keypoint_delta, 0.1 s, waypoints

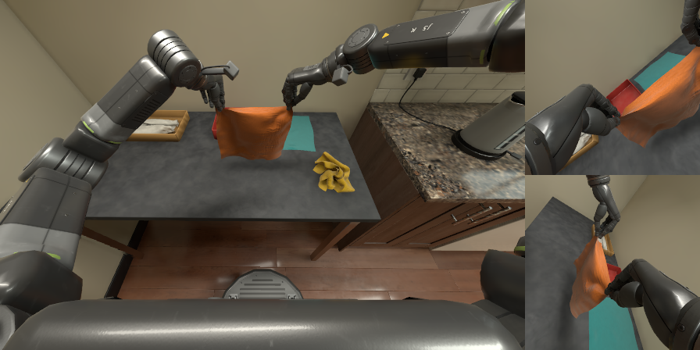R 86 308 506, -22 97 10, -87 -24 43, 0, tips 8 47 122, 21 46 124, 1 54 127, -13 47 122, -28 49 109. L -134 310 509, 2 99 16, -12 16 -98, 0, tips 16 -39 124, 22 -50 126, 4 -47 125, -13 -47 122, -28 -49 109. Base. Head 0 53. Camera 593, 0 80 60, 100 0 0

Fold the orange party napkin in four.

R500492505504502499496499503t512531482i498483491m505485492r500501500l500501501 L498493504500499503499499503t504465481i497520490m501509495r500499500l500499500 B501500500
